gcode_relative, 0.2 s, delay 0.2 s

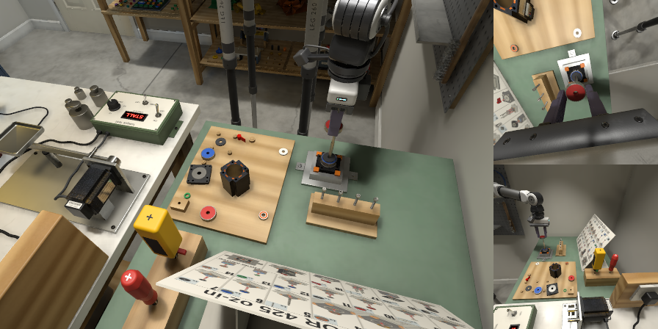R 620 273 171, 0 0 -100, -100 -1 0, 37. Base. Camera 1103 255 612, -58 -23 -78, -29 96 -7

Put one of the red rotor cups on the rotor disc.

G91 G1 X0.1 Y0.4 Z-0.6 A0.0 B0.0 C0.0 S32.9
